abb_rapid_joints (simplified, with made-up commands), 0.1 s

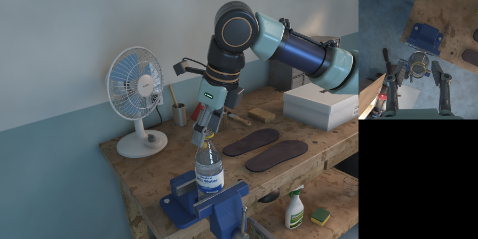R joints -58 19 100 -10 -102 -151, 299 397 265, 29 14 -95, 43 -90 0, 55. Torso joints 537. Camera -138 686 544, 81 -42 -42, -50 -86 -11
MoveAbsJ [-57.5,18.6,99.6,-9.9,-102.2,-151.2], v10, fine, tool0;
g_MoveTo 55.3;
Set_torso [536.7];

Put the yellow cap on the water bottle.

! wait
